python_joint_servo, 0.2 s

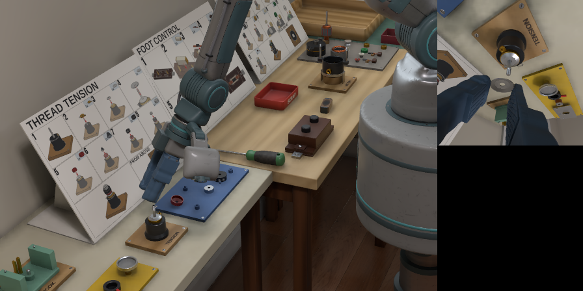R joints -41 43 115 -37 -13 34, 473 431 116, 31 45 -84, -73 67 9, 26. Torso joints 262. Camera -345 1442 915, 47 -74 -47, -86 -51 -5
arm.servo_j([-0.716, 0.751, 2.009, -0.642, -0.233, 0.587])
arm.gripper.move(0.026)
torso.move(0.262)

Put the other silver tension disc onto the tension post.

arm.servo_j([-0.728, 0.760, 1.995, -0.649, -0.228, 0.596])
arm.gripper.move(0.020)
